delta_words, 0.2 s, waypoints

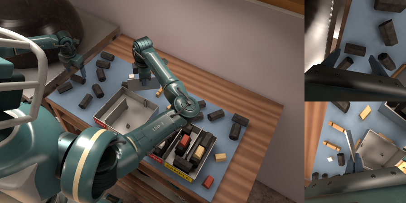R -26 781 687, 1 100 2, 13 2 -99, 2. L -376 867 824, 0 100 -1, 90 0 -43, 87. Base. Camera 944, 1 80 60, 100 -1 0

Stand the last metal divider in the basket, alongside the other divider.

R left 7 up 6 near 17 ccw 9 close 2 L right 0 B500500500
